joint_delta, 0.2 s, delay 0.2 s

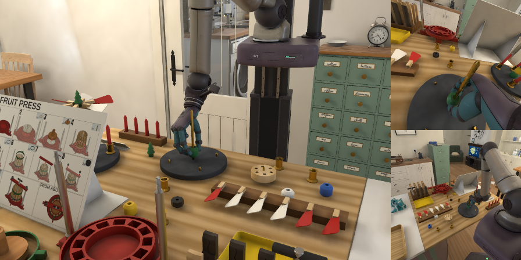R joints 31 66 -7 115 -33 -44 40, 442 -179 56, 16 31 -94, 85 -53 -4, 27, tips 15 25 124, 24 66 126, 6 67 125, -10 43 56, -22 42 51. Torso joints 841. Base. Camera 1442 183 537, -88 -31 -36, -32 95 -3

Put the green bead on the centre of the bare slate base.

R499526500484510491492499t500499500i500501500m500500500r500500500l500500500
